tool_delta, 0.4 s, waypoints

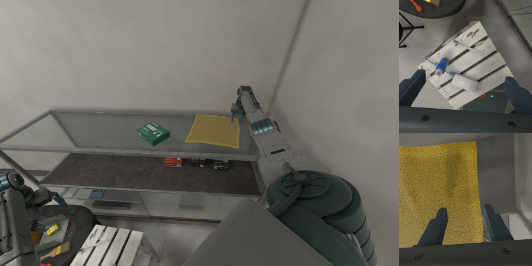R 256 550 824, -6 100 1, 98 7 -16, 50. L -626 626 251, 0 100 0, 75 0 67, 110. Camera 1617, 0 62 78, 100 0 0

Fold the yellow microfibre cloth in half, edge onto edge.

R500501526 L500500500500500500500
